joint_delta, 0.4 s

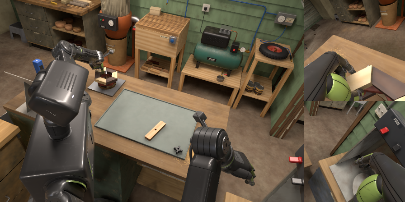R joints 114 46 -74 100 -98 98 -128, 490 -198 430, 0 0 -100, 100 0 0, 96, tips 15 -12 123, 21 106 124, 4 106 125, -13 107 122, -28 104 102. L joints 47 110 -93 71 71 -40 109, 125 851 99, 20 13 -97, 47 -88 -2, 19, tips 15 -23 124, 15 -69 125, 6 -45 62, -10 -42 56, -22 -41 51. Torso joints 472. Base. Camera 185 -458 991, 18 72 -67, 98 -19 7

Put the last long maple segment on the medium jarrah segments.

L499491487494498511510485t502483496i503517496m500500500r500500500l501500500 B500500500
